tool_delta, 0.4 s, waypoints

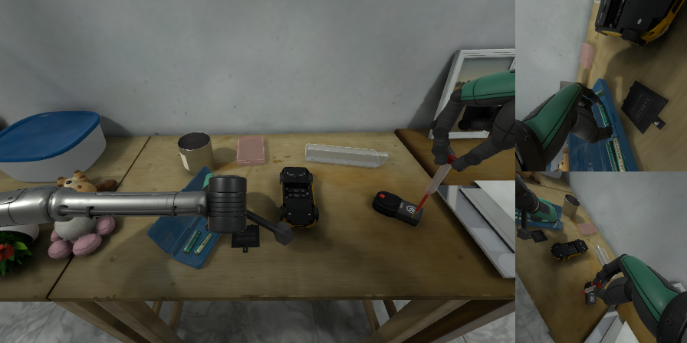R 257 193 237, 1 100 2, -46 -1 89, 3, tips 15 38 124, 24 55 125, 7 57 125, -10 43 56, -22 42 51. L -103 401 312, -49 86 11, -23 0 -97, 29, tips 15 -16 124, 15 -77 125, 6 -43 64, -10 -41 57, -21 -40 52. Base. Head 5 25. Camera 418, -2 67 75, 100 2 0

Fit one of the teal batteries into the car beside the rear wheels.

R500500500500500500497t502511496i498494498m500495498r500500500l501499501 L491495456504504509485t501491499i501508499m500499498r500500500l500500500 B500500500 E499500
